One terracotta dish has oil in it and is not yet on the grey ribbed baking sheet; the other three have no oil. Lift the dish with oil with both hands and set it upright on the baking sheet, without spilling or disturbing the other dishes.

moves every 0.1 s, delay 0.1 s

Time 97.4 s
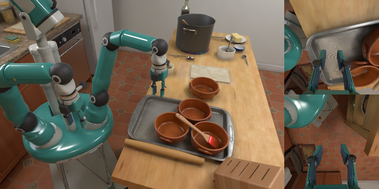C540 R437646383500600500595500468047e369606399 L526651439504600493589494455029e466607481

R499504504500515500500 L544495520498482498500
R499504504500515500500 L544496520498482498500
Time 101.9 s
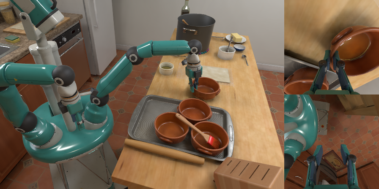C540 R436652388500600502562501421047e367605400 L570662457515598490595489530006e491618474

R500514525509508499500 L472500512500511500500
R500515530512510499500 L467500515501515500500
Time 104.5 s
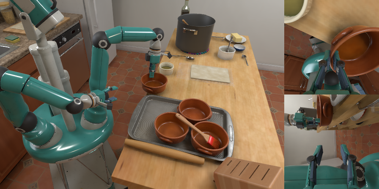C540 R467658443561531573488595470047e369605401 L514662490489599487519489402006e452603477

R509502497509508499500 L483499495499511501500
R507502498507505499500 L486499494499508501500
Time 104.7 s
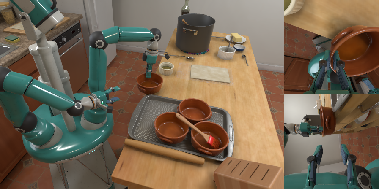C540 R470659442568523570487597481047e372606400 L509662490487599489506490401006e447602476

R504502499504503500500 L490499495499505501500
R502501499502502500500 L495499497
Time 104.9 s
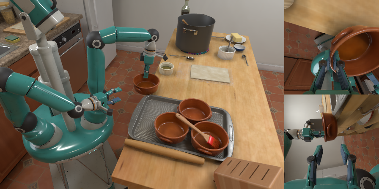C540 R472660442570519568487598486047e373606400 L506662488487599490500490401006e444602476

hold
hold
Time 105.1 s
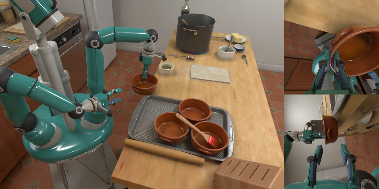C540 R472660441571518568487598487047e373606400 L506662488487599490499490401006e444602476

hold
R500499501 L495499498499501500500
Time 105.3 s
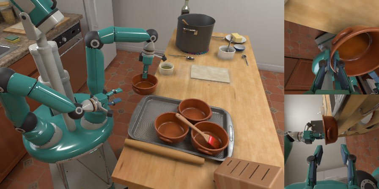C540 R472660441571518568487598487047e373606400 L506662488486599490499490401006e444602476

R501499502 L490499495
R501499503 L483498491
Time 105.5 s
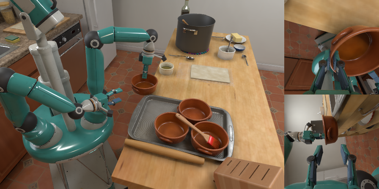C540 R472660442571518568487598487047e374606400 L505662487487599490499490401006e441602476

R502499503 L479498488
R502499502 L477497485499500501500
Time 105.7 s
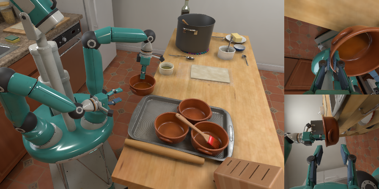C540 R473660442571518568487598487047e374606401 L501662485487599490499490401006e436602475

R503499502 L479497483
R503500503 L483497483
